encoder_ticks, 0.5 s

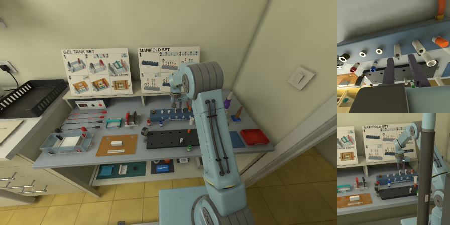R joints -13 38 -6 88 -13 64 -12, 618 94 108, 1 0 -100, 1 -100 0, 29. Torso joints 445. Base. Head -4 44. Camera 22 179 636, 72 -5 -70, -7 -100 0
1898,2475,1982,3046,1903,2773,1915,29,445,0,0,2048,2000,2550

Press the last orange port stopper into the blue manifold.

1918,2357,1979,3297,1942,2620,1931,29,445,0,0,2048,2000,2550
